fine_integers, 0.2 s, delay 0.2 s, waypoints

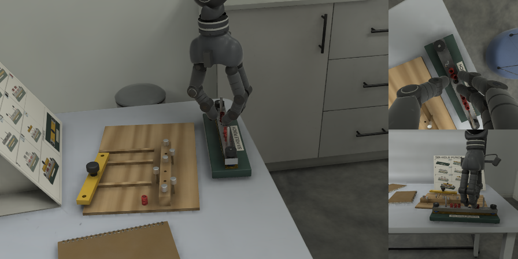R 716 -26 70, -7 -2 -100, -99 14 6, 15, tips 0 -20 177, 15 18 178, -15 17 178. Camera 504 907 553, 25 -84 -48, -96 -26 -3
71618,-2640,6989,20224,-23183,-410,1477,0,-1962,17705,1517,1808,17838,-1517,1723,17797

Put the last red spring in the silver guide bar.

72588,324,11084,19116,-24198,-441,1523,0,-2010,17697,1517,1811,17831,-1517,1683,17831
